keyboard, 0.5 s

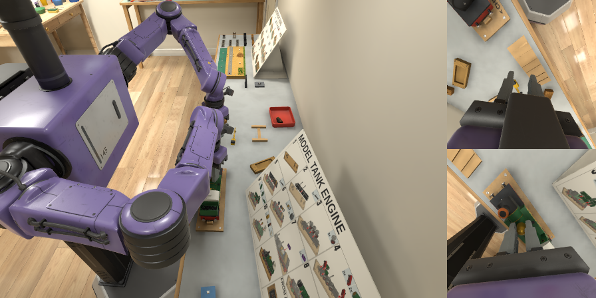R -57 602 515, 0 100 0, 86 0 -50, 19. L -46 604 731, 0 100 0, -66 0 75, 33. Base. Camera 701, -2 69 73, 100 3 0

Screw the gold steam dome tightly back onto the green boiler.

R> f1 s1 e62 x19
